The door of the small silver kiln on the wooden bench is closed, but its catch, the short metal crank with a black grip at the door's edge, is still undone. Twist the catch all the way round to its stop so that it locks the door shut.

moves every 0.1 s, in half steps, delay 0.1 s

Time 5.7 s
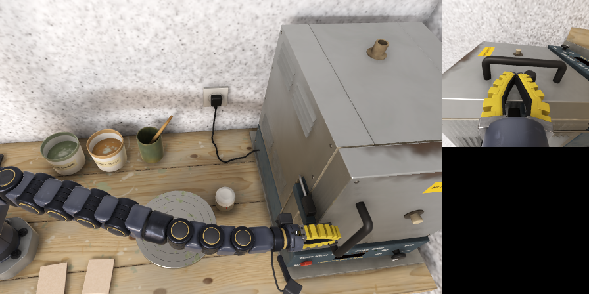C553 R559640300599505510495600500000e462632304

R489500500
R473490495e478450504
R457488494497500503540e464446507
R442476494498500501540e450442504
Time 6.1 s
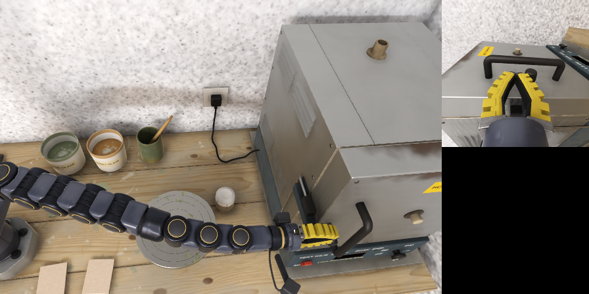C553 R555638299599509509491600499000e458624305

R428478490500500500540e436442494
R424482492500500500540e432448483
R433486497500500500540e437456474
R450486497500500500526e451468471
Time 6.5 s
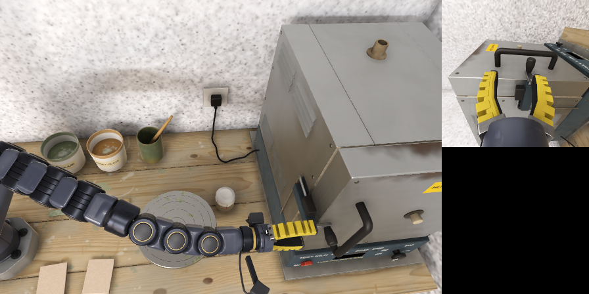C553 R541634297599508509492600499073e444613302

R466490495e466480476
R482496496
R494498500
hold
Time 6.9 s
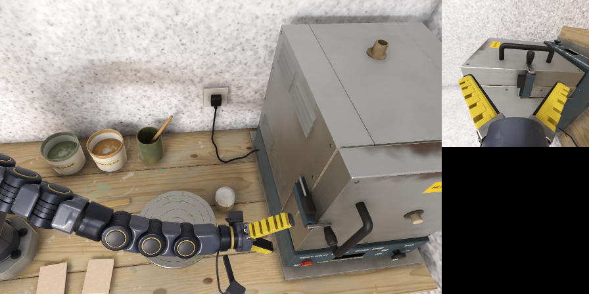C553 R534633297599508510492600499088e439611299

hold
hold
hold
hold
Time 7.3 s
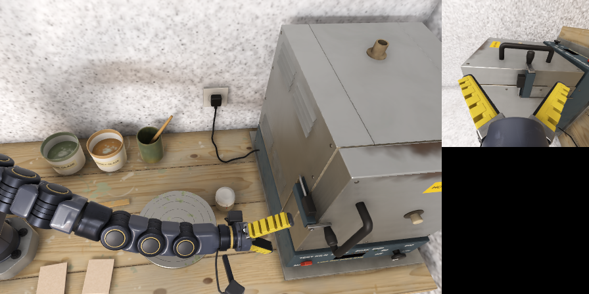C553 R534633297599508510492600499088e439611299

hold
hold
hold
hold
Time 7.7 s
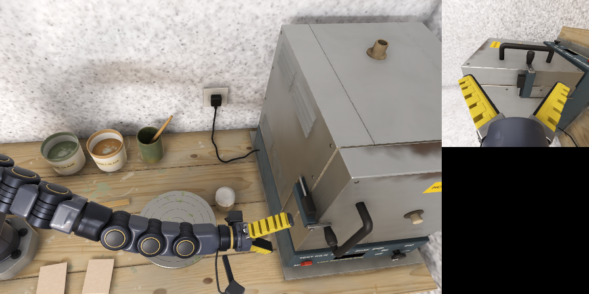C553 R534633297599508510492600499088e439611299

done
